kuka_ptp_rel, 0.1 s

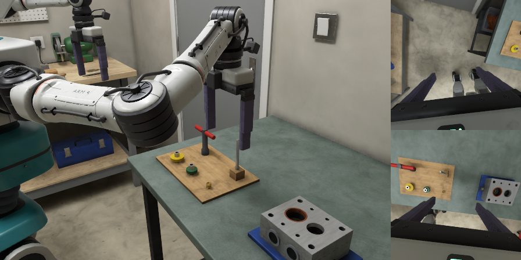R joints 102 86 -81 97 93 -111 32, 368 -515 205, 0 0 -100, -35 -94 0, 128. L joints 124 27 -103 96 120 -90 65, 429 101 254, 0 0 -100, 0 -100 0, 128. Torso joints 371. Camera -224 -902 535, 70 58 -41, 62 -78 -3

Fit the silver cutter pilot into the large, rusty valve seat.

R: PTP_REL {A1 -0.16, A2 -0.79, A3 0.01, A4 -0.61, A5 -0.08, A6 0.14, A7 0.16}
